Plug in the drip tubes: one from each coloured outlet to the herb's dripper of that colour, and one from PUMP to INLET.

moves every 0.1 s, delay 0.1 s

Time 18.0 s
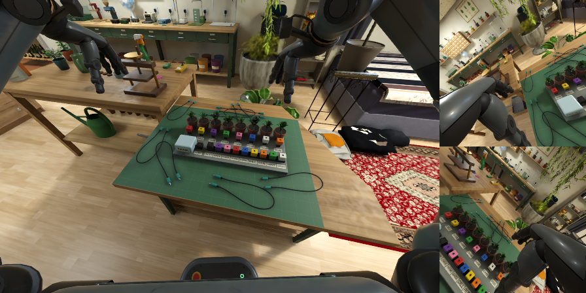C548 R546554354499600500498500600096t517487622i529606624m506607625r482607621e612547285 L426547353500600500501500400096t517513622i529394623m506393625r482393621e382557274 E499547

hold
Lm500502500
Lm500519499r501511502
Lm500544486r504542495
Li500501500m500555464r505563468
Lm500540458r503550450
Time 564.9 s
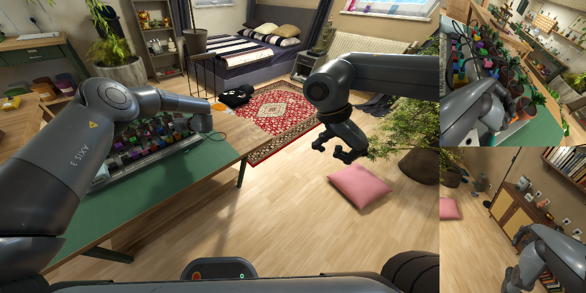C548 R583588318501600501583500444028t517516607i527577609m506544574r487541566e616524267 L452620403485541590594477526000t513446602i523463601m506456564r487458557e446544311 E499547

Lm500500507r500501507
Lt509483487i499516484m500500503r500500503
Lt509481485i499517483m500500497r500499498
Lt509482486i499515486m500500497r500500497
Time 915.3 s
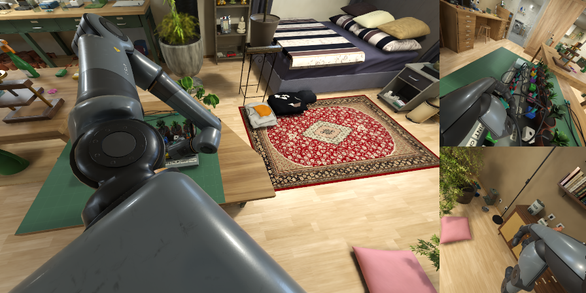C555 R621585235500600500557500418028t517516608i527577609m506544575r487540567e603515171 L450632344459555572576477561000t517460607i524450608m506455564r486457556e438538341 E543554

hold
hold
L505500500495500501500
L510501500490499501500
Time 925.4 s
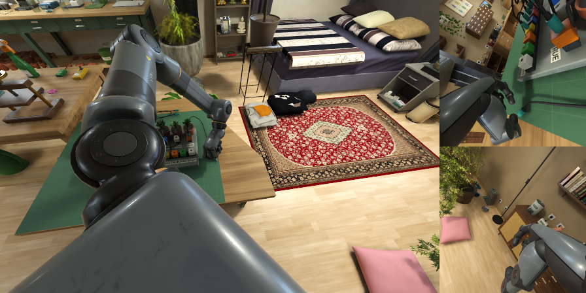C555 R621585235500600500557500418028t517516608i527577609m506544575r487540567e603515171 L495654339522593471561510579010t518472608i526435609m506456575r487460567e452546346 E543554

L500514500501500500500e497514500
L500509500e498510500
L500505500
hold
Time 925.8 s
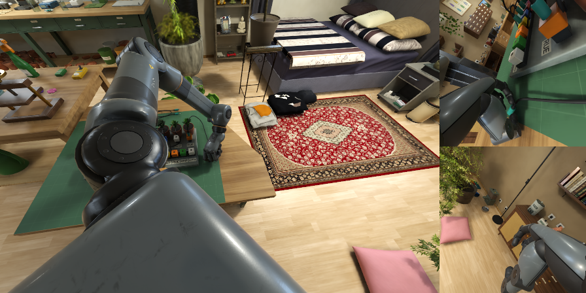C555 R621585235500600500557500418028t517516608i527577609m506544575r487540567e603515171 L496658340522593472561509579010t518472607i526436609m506456575r487460567e451551347 E543554

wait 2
L500499499t500495500i500505500
L500497499
Li500505500
Li500505500
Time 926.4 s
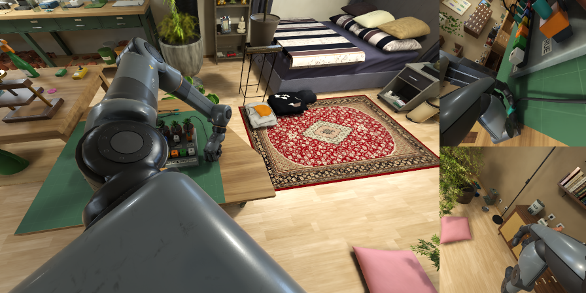C555 R621585235500600500557500418028t517516608i527577609m506544575r487540567e603515171 L496658339522593472561509579003t518468607i525440609m506456575r487460567e451550346 E543554

Li500505500
Lt500503500i500501500
Lt501496498i500504497m500500498r500500498
L500498500t501489494i499510493m500500497r500500497
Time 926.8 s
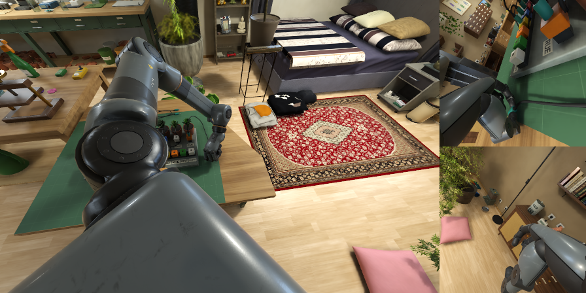C555 R621585235500600500557500418028t517516608i527577609m506544575r487540567e603515171 L496658339522593472561509579003t517469608i525443609m506456575r487460567e451550346 E543554

L500487501498499500500t502484492i499513491m500500497r500500497
L498475502497498499500m500500497r500500497
L496464506496495498500t504485494i499515491m500500497r500500497
L493457510496493497500m500500497r500500497
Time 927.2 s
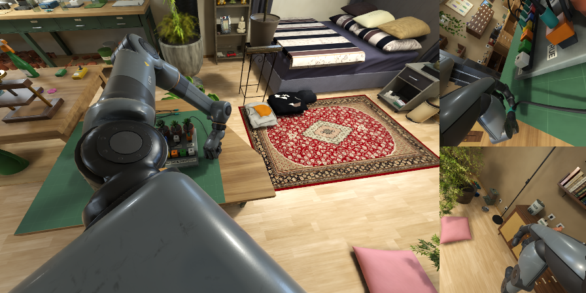C555 R621585235500600500557500418028t517516608i527577609m506544575r487540567e603515171 L495652340523593470560511580000t516465605i525444608m506456572r487460564e448547346 E543554

L490454513496491497500t504488496i499514492m500500497r500500497
L489455514496490496500t505487494i499515490m500500497r500500497
L489456516497489495500m500500497e475482485
L488456516498489494500m500500497r500499498
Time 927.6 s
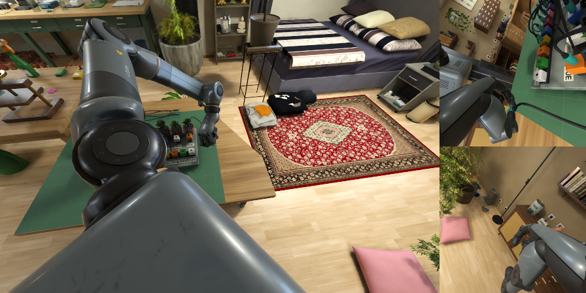C555 R621585235500600500557500418028t517516608i527577609m506544575r487540567e603514171 L491630346533589469548512587000t515465606i525444609m506456567r487460559e434538339 E543554

L487457517499489493500m500500497r500499498
L487458517500490493500
L487457518502490493500
L487457518503490493500m500499499r500499499
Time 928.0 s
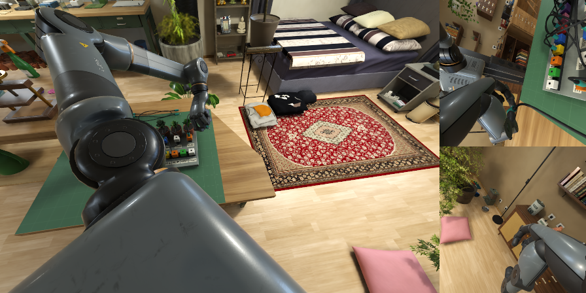C555 R621585235500600500557500418028t517516608i527577609m506544575r487540567e603515171 L487612354547585475534508594000t516465606i525444609m506456564r487459557e423533330 E543554

L487458518503491492500
L486459518504492492500
L486459519505492492500
L486458519506492491500
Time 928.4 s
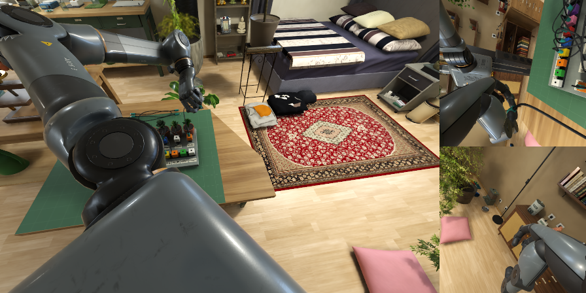C555 R621585235500600500557500418028t517516608i527577609m506544575r487540567e603515171 L481593363559580487521499598000t516465606i525444609m506455563r487458556e415531322 E543554

L486458518507492491500
L484459516507492491500
L481459510506493491500e487503483
L479462502505494492500
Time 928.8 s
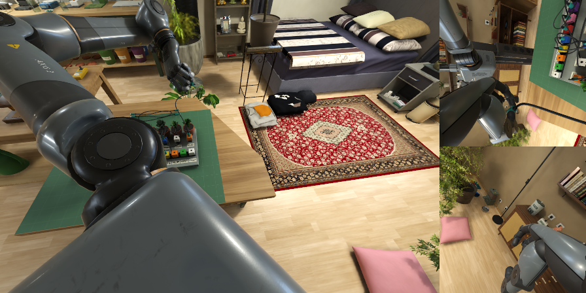C555 R621585235500600500557500418028t517516608i527577609m506544575r487540567e603515171 L476577370569573501510489599000t516465606i525444609m506455563r487458556e411530317 E543554

L480474492501497494500
L483486485497499497500
L490494489
L497498496
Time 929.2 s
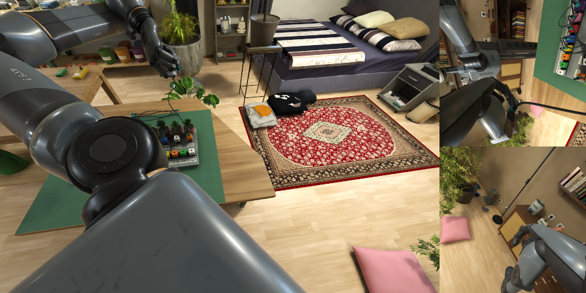C555 R621585235500600500557500418028t517516608i527577609m506544575r487540567e603515171 L467564367575566507503486599000t516465606i525444609m506455563r487458556e405532308 E543554

L501500499500501500500
hold
L500500500t506487494i499516488r500499500
hold
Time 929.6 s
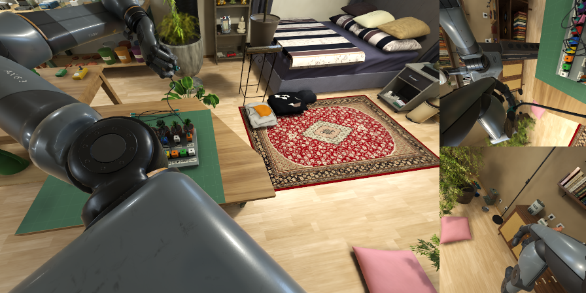C555 R621585235500600500557500418028t517516608i527577609m506544575r487540567e603515171 L467564367575566506504487599000t516465606i525444609m506455563r487458556e405532308 E543554

hold
hold
L500499500
L500492499500500501500
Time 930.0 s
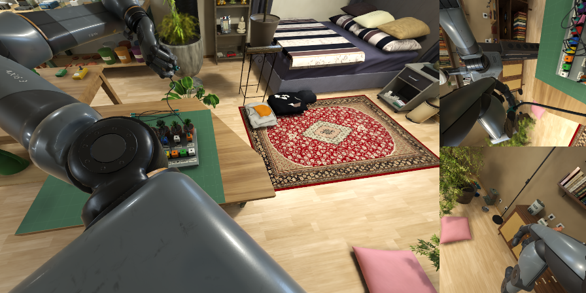C555 R621585235500600500557500418028t517516608i527577609m506544575r487540567e603515171 L467564367575566506504487599000t516465606i525444609m506455563r486457556e405532308 E543554

L500487498500501503500
L498500495501502509500
L497516491502503515500
L497523490502503518500
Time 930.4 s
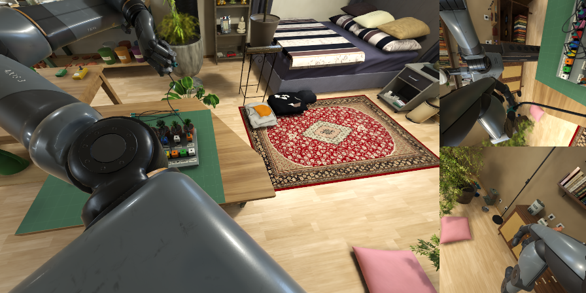C555 R621585235500600500557500418028t517516608i527577609m506544575r487540567e603515171 L466562366570571505506486599000t516465606i525444609m506455563r486457556e406531308 E543554

L497524490502503519500
L497524490503504518500
L496525489504504518500e500501500
L496525489505503518500e500502501
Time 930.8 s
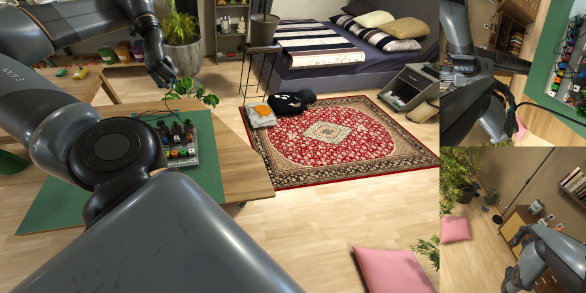C555 R621585235500600500557500418028t517516608i527577609m506544575r487540567e603515171 L464575361546588506517485597000t516465606i525444609m506455563r486457556e406530308 E543554

L497525489505503518500
L497525489505504518500
L497526490505504517500
L497526490505503517500
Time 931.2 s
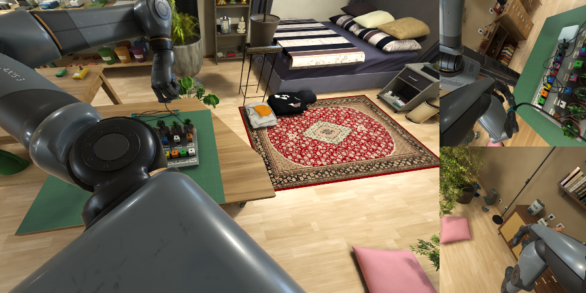C555 R621585235500600500557500418028t517516608i527577609m506544575r487540567e603515171 L461587356521597512527483595000t516465606i525444609m506455563r486457556e406530309 E543554

L496527489506503517500
L496526489507503517500
L497527489507504517500
L497528489507504516500
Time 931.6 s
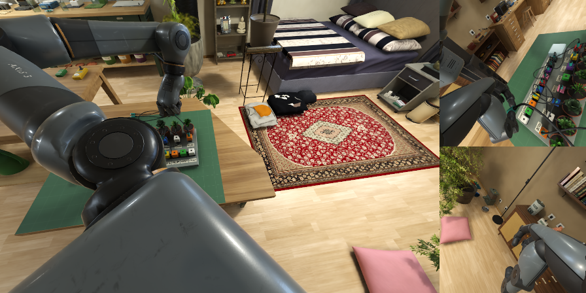C555 R621585235500600500557500418028t517516608i527577609m506544575r487540567e603515171 L459599352497598521536481591000t516465606i525444609m506455563r486457556e409529312 E543554

L497528490508503516500
L496529490509503516500
L496529489509503516500
L496529489509503516500
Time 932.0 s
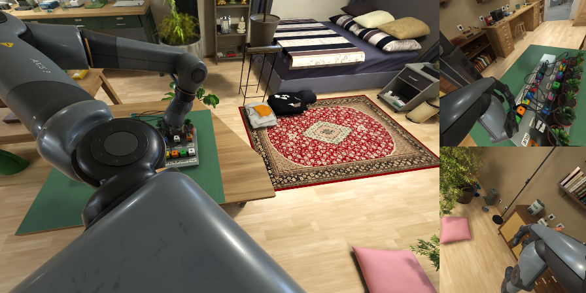C555 R621585235500600500557500418028t517516608i527577609m506544575r487540567e603515171 L456611348475591534546480587000t516465606i525444609m506455563r486457556e414530320 E543554

L496529489509504515500
L496530489509504515500
L496530489510503515500
L496531489511503514500e531519529
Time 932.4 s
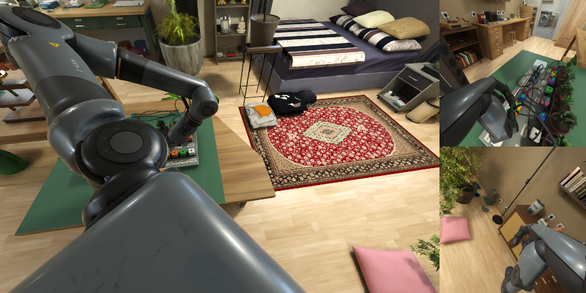C555 R621585235500600500557500418028t517516608i527577609m506544575r487540567e603515171 L453624344457576548555479581000t516465606i525444609m506455563r486457556e424536332 E543554

L496530489511503513500t506487495i499516487
L497524491509503511500
L497519493507502509500
L498510496504501505500
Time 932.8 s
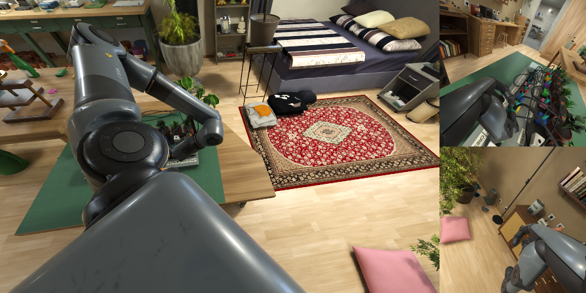C555 R621585235500600500557500418028t517516608i527577609m506544575r487540567e603515171 L451635340447559561563479575000t517465607i525444609m506455563r486457556e437545341 E543554

L499504498
hold
hold
hold
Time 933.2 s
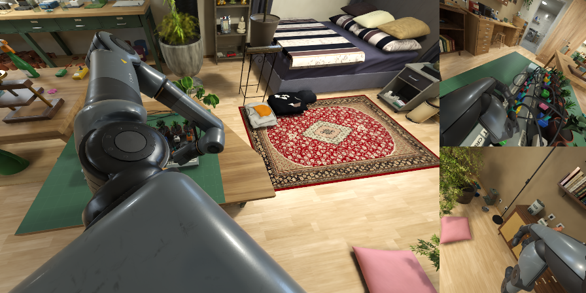C555 R621585235500600500557500418028t517516608i527577609m506544575r487540567e603515171 L451636339446556563564479574000t517465607i525444609m506455563r486457556e438546342 E543554

hold
hold
L493503505506499504500
L488507509510498507500
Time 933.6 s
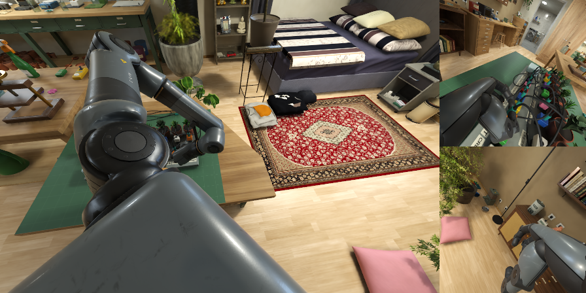C555 R621585235500600500557500418028t517516608i527577609m506544575r487540567e603515171 L451636340446555563564478574000t517465607i525444609m506455563r486457556e438547342 E543554

L491508507507499505500
L497507502
L499504499
L500501499
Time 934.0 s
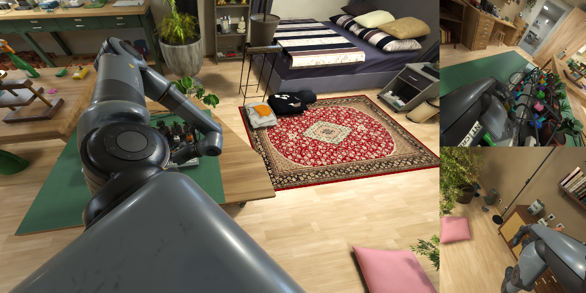C555 R621585235500600500557500418028t517516608i527577609m506544575r487540567e603515171 L448639342442546567564476573000t517465607i525444609m506455563r486457556e441550343 E543554

L500500500
hold
hold
L499497500
L498495499501499500500
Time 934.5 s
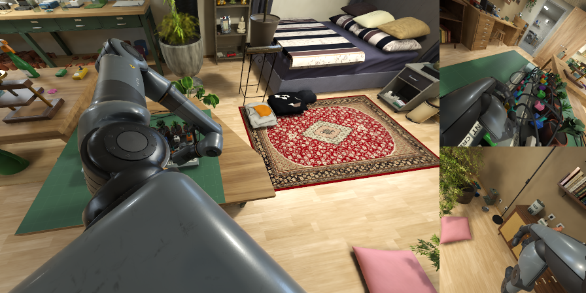C555 R621585235500600500557500418028t517516608i527577609m506544575r487540567e603515171 L447639342442546567564476573000t517465607i525444609m506455563r486457556e440549343 E543554

L499498499
L500503500
L500506501
L500507500
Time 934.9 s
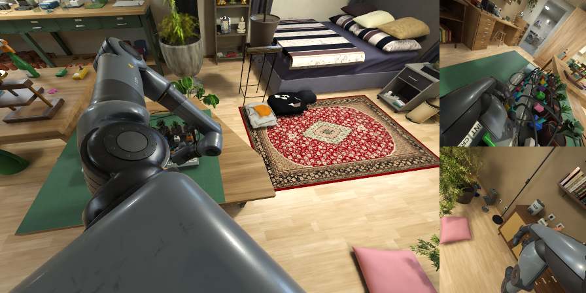C555 R621585235500600500557500418028t517516608i527577609m506544575r487540567e603515171 L447639342441545567564475573000t517465607i525444609m506455563r486457556e440550343 E543554

L500507500
L500506500
L500505500
L500505500
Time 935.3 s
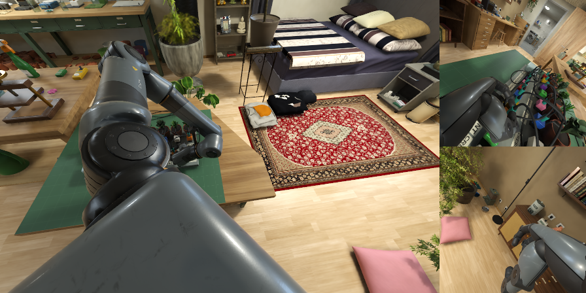C555 R621585235500600500557500418028t517516608i527577609m506544575r487540567e603515171 L447642342441545567564475573000t517466607i525444609m506455563r486457556e442552344 E543554

hold
hold
L500503501
hold
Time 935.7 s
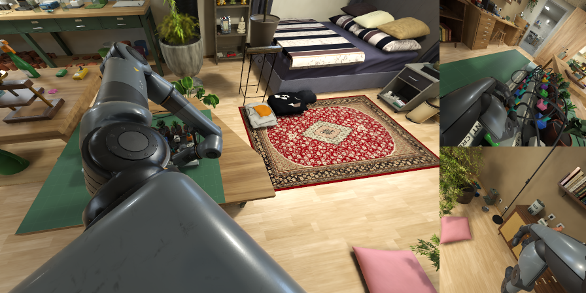C555 R621585235500600500557500418028t517516608i527577609m506544575r487540567e603515172 L447643342441545567564475573000t518466607i525444609m506455563r486457556e442552344 E543554

hold
L500505500t505483493i499518486
L500507500t505482492i499519485
L501507501t504481491i499519484
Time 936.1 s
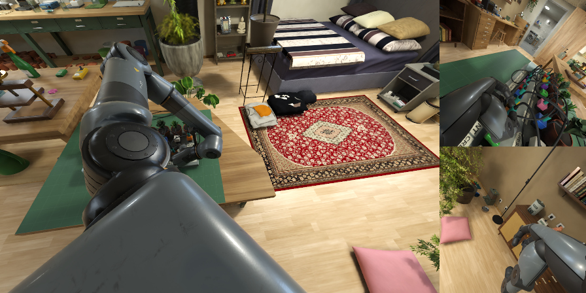C555 R621585235500600500557500418028t517516608i527577609m506544575r487540567e603515172 L447643342441545567564475573000t519466607i525444608m506455563r486457556e442553344 E543554

hold
Lt502481491
hold
L501504501t501480489i499518487
L501501501
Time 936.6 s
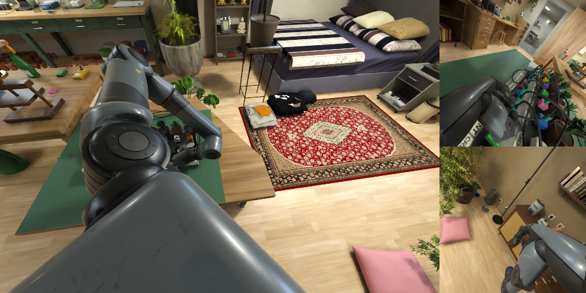C555 R621585235500600500557500418028t517516608i527577609m506544575r487540567e603515172 L447644342441545567564475573000t520466607i525444608m506455563r486457556e442553344 E543554

L500498501
hold
hold
hold
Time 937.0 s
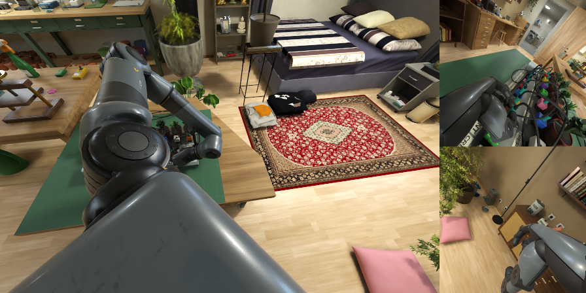C555 R621585235500600500557500418028t517516608i527577609m506544575r487540567e603515171 L447643342441546567564475573000t517465607i525444609m506455563r486457556e442552344 E543554

L501500499t504478488i498521484
L501501499t505475484i498524480
L501504498t506474484i498524479
L501507497
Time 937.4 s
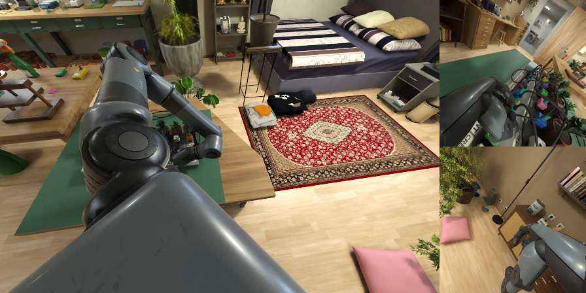C555 R621585235500600500557500418028t517516608i527577609m506544575r487540567e603515171 L447643342441545567564475573000t516465606i525445609m506455563r486457556e442552344 E543554

L501510496
L501513496
L501512496
L502513496
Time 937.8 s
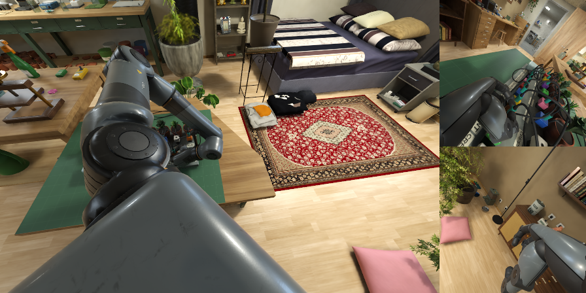C555 R621585235500600500557500418028t517516608i527577609m506544575r487540567e603515172 L447645342441544567564475573000t517465606i525445609m506455563r486457556e443554345 E543554

hold
hold
hold
hold
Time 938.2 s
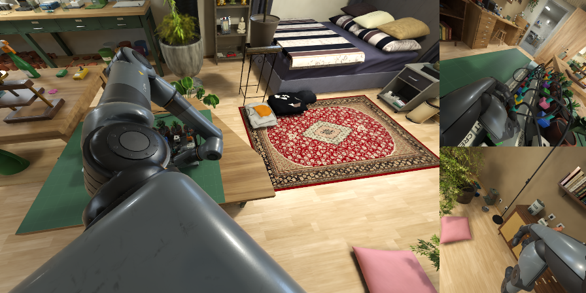C555 R621586235500600500557500418028t517516608i527577609m506544575r487540567e603515172 L447646342441544567564475573000t519466607i525445609m506455563r486457556e443554345 E543554

L501505498t503479489i499519485
L500501500500500500500t501492497i500507496
L500501500t500501500i500499500
L500501500t500502500
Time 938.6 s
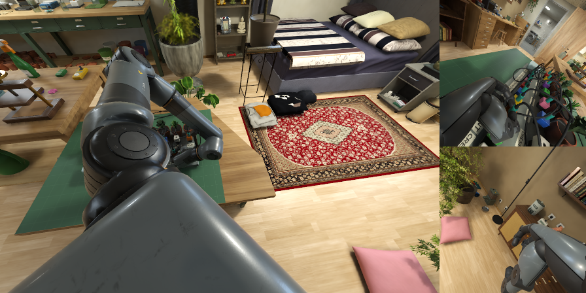C555 R621585235500600500557500418028t517516608i527577609m506544575r487540567e603515171 L448645342441545567564475573001t518466607i525444610m506455563r486457556e443554344 E543554

L501501499t500502500i500498500
L502499498t500502500i500498500
L505496495t500503500i500497500
L508493492m500500501e507498502
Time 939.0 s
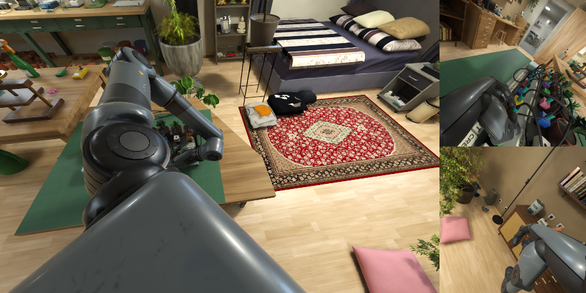C555 R621585235500600500557500418028t517516608i527577609m506544575r487540567e603515171 L449645341441545567564475573005t518469607i525441610m506455563r486457556e444554344 E543554

L511487488t500500501i500497499m500501505r500501504
L512482487500499500500m500500506r500501505
L507487491t499498500m500500506r500501505
Lt499499500m500500506r500501505
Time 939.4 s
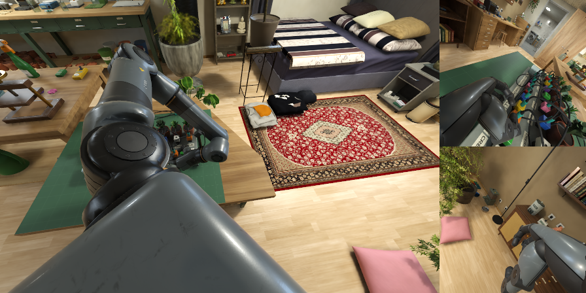C555 R621585235500600500557500418028t517516608i527577609m506544575r487540567e603515171 L453639336440545567563475573006t518470608i525438609m506455569r487458561e445552345 E543554

Lr500501505
L500501501m500501503r500501504
Lm500501502
hold
L500495501501498500500t500501500i500499500
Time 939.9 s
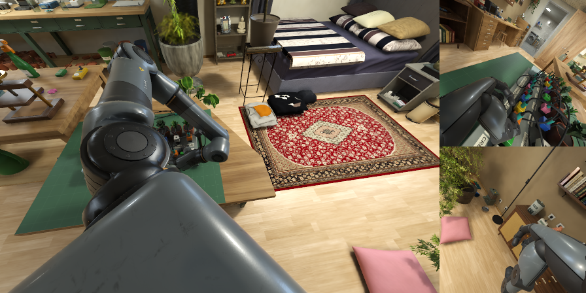C555 R621585235500600500557500418028t517516608i527577609m506544575r487540567e603515171 L453639336440545567563475573005t517469607i525438609m506456575r487460566e445552345 E543554

L500485503502493499500
L501476506502488498500i500499500
L501472507503485497500
L500472508503483497500
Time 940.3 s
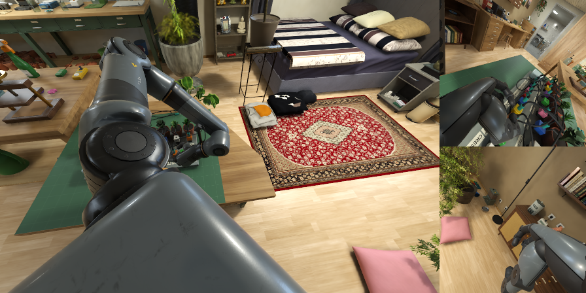C555 R621585235500600500557500418028t517516608i527577609m506544575r487540567e603515171 L453631337433544560553472580007t517470607i525437609m506457575r487460566e439546342 E543554

L500473509502482496500
L500476510502482495500
L500479510502483494500
L501482511502483493500
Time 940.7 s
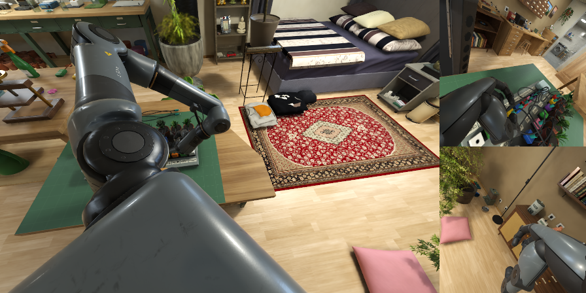C555 R621585235500600500557500418028t517516608i527577609m506544575r487540567e603515171 L453620341423548542528466590007t517470607i525437609m506457575r487460566e431539337 E543554

L501485512502483493500
L501488512502484492500
L502489514503484491500
L501489515503484491500
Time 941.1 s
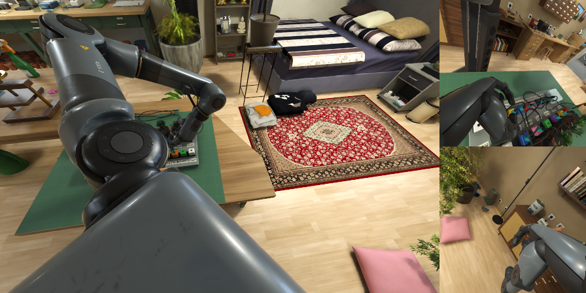C555 R621585235500600500557500418028t517516608i527577609m506544575r487540567e603515171 L453614345421556524500462592007t517470607i525437609m506457575r487460566e425535333 E543554

L501489515502485491500
L502490516503485490500
L502491517503485490500
L501492519504486490500
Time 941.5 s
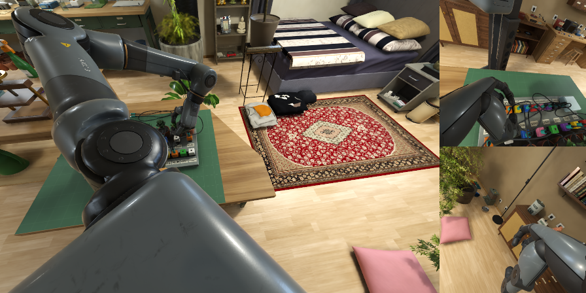C555 R621585235500600500557500418028t517516608i527577609m506544575r487540567e603515171 L454610352426567507473460588007t517470607i525437609m506457575r487460566e421533329 E543554

L501492521504486490500
L500493523505485490500
L500494524506485490500
L499495525506486490500
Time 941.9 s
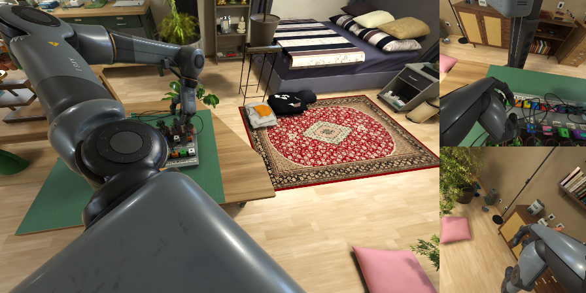C555 R621585235500600500557500418028t517516608i527577609m506544575r487540567e603515171 L455607361437577496448461576007t517470607i525437609m506457575r487460566e419532326 E543554

L498496527506487490500
L497498529507487490500
L496500531508486491500
L494502532509486491500
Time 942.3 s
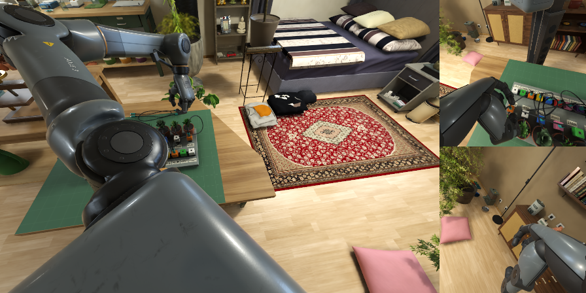C555 R621585235500600500557500418028t517516608i527577609m506544575r487540567e603515171 L455606373450587492428464559007t517470607i525437609m506457575r487460566e418532326 E543554

L492504532509487491500
L490508532509486492500
L489512532509486492500
L488516532510487492500
